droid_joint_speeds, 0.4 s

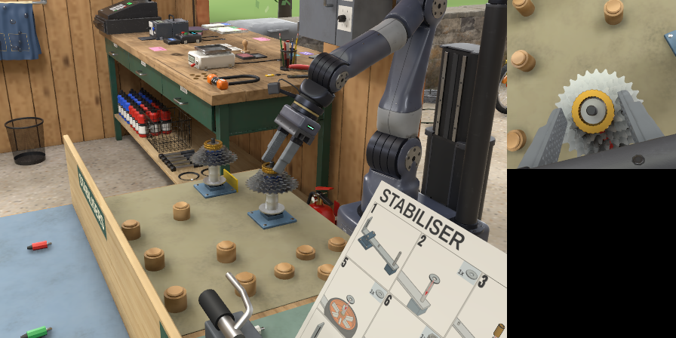R joints -14 -4 109 -17 44 30, 436 47 1016, 55 -7 -83, -13 -99 0, 58. Torso joints 403. Base. Camera 988 1044 1457, -42 -83 -37, -89 45 -1

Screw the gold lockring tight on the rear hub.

[0.10, 0.20, -0.32, 0.33, 0.51, -0.32, 0.48, 0.000, 0.000, 0.000, 0.000]
